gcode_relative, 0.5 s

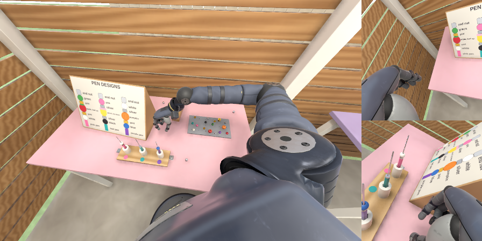R 453 -160 117, -14 14 -98, 73 69 0, 13, tips 15 26 125, 15 67 125, 6 43 74, -10 40 66, -21 39 60. L 444 353 442, 0 0 -100, -100 0 0, 96, tips 15 12 123, 21 -106 124, 4 -106 125, -13 -107 122, -28 -104 102. Base. Head -34 52. Camera 112 -43 626, 51 -35 -79, -56 -83 0

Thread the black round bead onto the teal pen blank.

T1 G91 G1 X-16.2 Y-109.1 Z-22.6 A0.3 B-0.2 C-9.4 S13.6
